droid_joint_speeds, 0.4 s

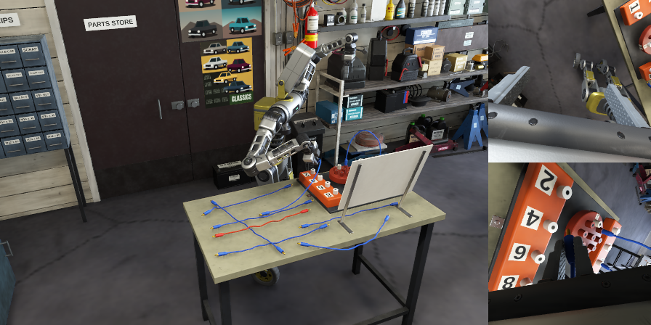R joints -11 58 21 135 96 -87 38, 305 -233 192, 17 60 -78, -4 80 60, 14. L joints -4 133 34 84 135 -115 19, 325 360 520, 0 0 -100, 0 -100 0, 110. Torso joints 479. Base. Camera 787 -2089 1151, -39 80 -45, 91 42 -4

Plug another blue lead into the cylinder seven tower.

[0.60, 0.21, -0.61, -0.05, -0.09, 0.12, -0.42, 1.00, 0.00, 0.00, 0.00, 0.00, 0.00, 0.00, 0.00, 0.00, 0.000, 0.000, 0.000, 0.000]
